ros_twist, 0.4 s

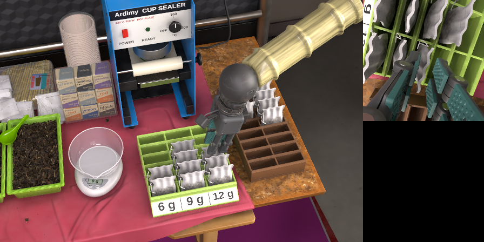R 650 -240 106, 20 3 -98, 66 -75 11, 20. Base. Camera 235 640 1274, 34 -58 -74, -87 -48 -2

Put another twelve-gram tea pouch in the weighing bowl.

twist: {linear: {x: -0.052, y: -0.131, z: 0.056}, angular: {x: -0.02, y: 0.13, z: 0.02}}
gripper: {position: 0.020}
cmd_vel: {linear: {x: 0.000, y: 0.000}, angular: {z: 0.000}}
